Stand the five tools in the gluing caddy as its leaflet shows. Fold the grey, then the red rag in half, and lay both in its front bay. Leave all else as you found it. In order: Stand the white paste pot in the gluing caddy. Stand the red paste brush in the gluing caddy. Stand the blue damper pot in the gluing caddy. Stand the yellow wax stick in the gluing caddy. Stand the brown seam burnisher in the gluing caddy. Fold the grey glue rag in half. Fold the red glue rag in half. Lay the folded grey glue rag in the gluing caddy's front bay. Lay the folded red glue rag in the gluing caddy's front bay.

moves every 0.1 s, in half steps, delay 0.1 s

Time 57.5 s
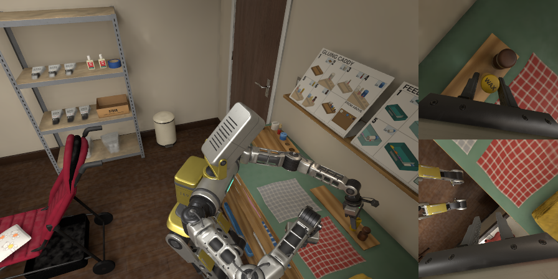C536 R590729387504599514597500477034e534689333 L681758429528592473431500427036e607706486

L500500500500500500496
hold
L500500500500500500496
hold
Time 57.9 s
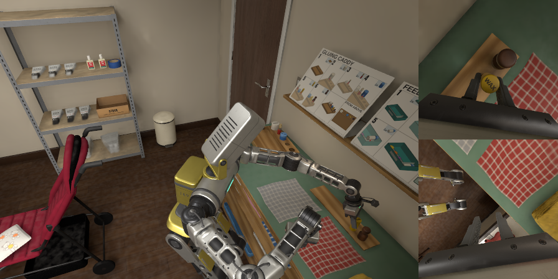C536 R590729387504599514597500477034e534689333 L681758429528592473431500427029e607706486

L500500500500500500496
hold
L500500500500500500496
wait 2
L495476522
L489454545500496500500
L484456567500484500500e498478591
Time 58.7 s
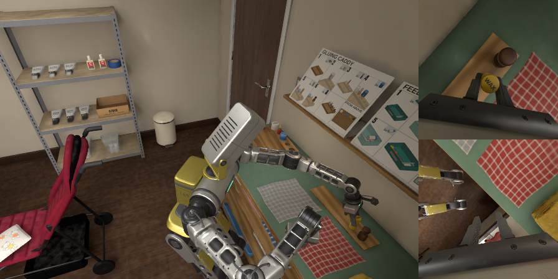C536 R590729387504599515597500477034e534689333 L680755432528592474432500427029e607705489

L480476578500470500500
L478488593499464502500
L476490603499464502500
L474494608500464500500
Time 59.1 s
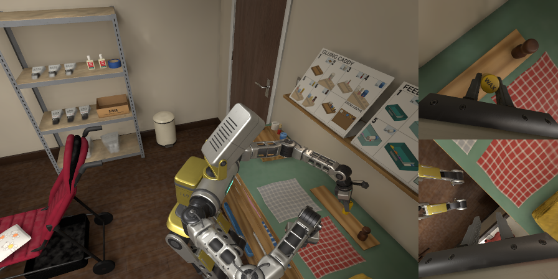C536 R590729387504599515597500477034e534690333 L676749450534592480449500414029e606702509

L471496609500466500500
L472496607500466500500
L474494608499466502500e459490576
L474494608501466503500e458490567
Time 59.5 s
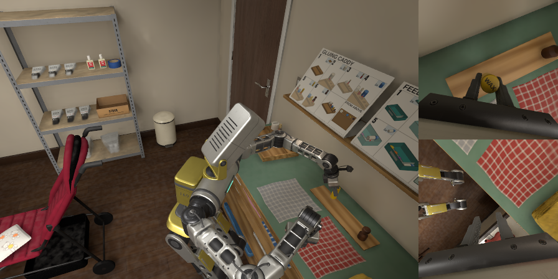C536 R590729387504599515597500477034e534690333 L670748471538592488470500405029e599702529

L473494610502466501500e452492567
L473496610500466500500e449492563
L473496610500466500500
L472494607500468500500
